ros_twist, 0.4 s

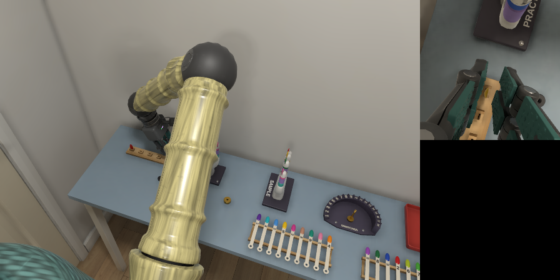R 776 -121 864, -2 -33 -94, -97 25 -6, 18. Base. Camera -42 -338 1824, 67 5 -74, 8 -100 0

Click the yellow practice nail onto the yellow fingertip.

twist: {linear: {x: 0.001, y: -0.002, z: -0.053}, angular: {x: -0.01, y: -0.01, z: 0.00}}
gripper: {position: 0.018}
cmd_vel: {linear: {x: 0.000, y: 0.000}, angular: {z: 0.000}}
